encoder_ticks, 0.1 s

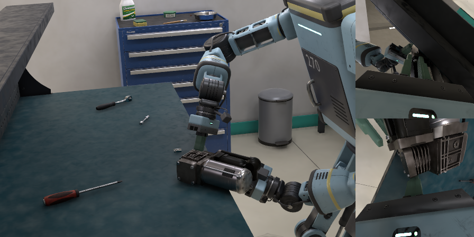R joints 85 32 -93 106 -129 61 -54, 473 -53 38, 31 29 -91, 62 66 42, 0. L joints 7 2 -36 78 9 46 2, 381 -5 6, 83 -41 37, 52 81 -26, 17. Torso joints 467. Base. Camera 711 1391 697, -12 -93 -34, -99 14 -5
3018,2409,987,3259,579,2738,1430,0,2122,2075,1642,2938,2151,2574,2068,17,467,0,0,2048

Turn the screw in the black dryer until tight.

3018,2409,987,3259,578,2739,1431,0,2149,2103,1589,2935,2245,2592,2292,24,467,0,0,2048
